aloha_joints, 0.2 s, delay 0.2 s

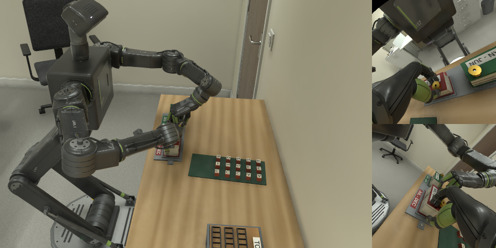R joints 99 71 -106 116 136 -49 -66, 372 -169 76, 1 28 -96, 2 96 28, 33, tips 15 23 124, 24 71 125, 6 71 125, -10 40 66, -22 39 59. L joints 89 0 -85 60 127 -106 -103, 402 -54 91, -8 -1 -100, 98 18 -8, 17, tips 15 -30 124, 24 -62 125, 6 -61 125, -10 -43 56, -22 -42 51. Torso joints 358. Base. Camera 469 -1238 880, -2 84 -55, 100 5 3
[1.553, -0.006, -1.492, 1.041, 2.221, -1.844, -1.797, 0.18, 0.015, -0.030, 0.124, 0.024, -0.062, 0.125, 0.006, -0.061, 0.125, -0.010, -0.043, 0.056, -0.022, -0.042, 0.051, 1.722, 1.232, -1.852, 2.021, 2.382, -0.851, -1.151, 0.34, 0.015, 0.023, 0.124, 0.024, 0.071, 0.125, 0.006, 0.071, 0.125, -0.010, 0.040, 0.066, -0.022, 0.039, 0.059, 0.358, 0.000, 0.000, 0.000]

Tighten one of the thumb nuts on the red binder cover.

[1.549, 0.144, -1.489, 1.227, 2.250, -1.601, -1.496, 0.33, 0.016, -0.021, 0.124, 0.024, -0.071, 0.125, 0.006, -0.070, 0.125, -0.010, -0.042, 0.058, -0.022, -0.041, 0.052, 1.715, 1.221, -1.867, 2.016, 2.363, -0.848, -1.141, 0.35, 0.015, 0.023, 0.124, 0.023, 0.071, 0.125, 0.006, 0.071, 0.128, -0.010, 0.040, 0.066, -0.021, 0.039, 0.059, 0.358, 0.000, 0.000, 0.000]
